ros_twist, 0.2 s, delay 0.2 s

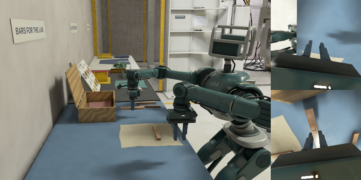R 528 -185 66, 1 0 -100, -2 -100 0, 19. L 370 312 112, 1 0 -100, 100 0 1, 26. Base. Camera 633 1145 563, -9 -96 -28, -100 9 0

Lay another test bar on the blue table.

right_twist: {linear: {x: -0.010, y: 0.041, z: 0.001}, angular: {x: 0.00, y: 0.00, z: -0.26}}
right_gripper: {position: 0.001}
left_twist: {linear: {x: 0.000, y: 0.000, z: 0.000}, angular: {x: 0.00, y: 0.00, z: 0.00}}
left_gripper: {position: 0.026}
cmd_vel: {linear: {x: 0.000, y: 0.000}, angular: {z: 0.00}}
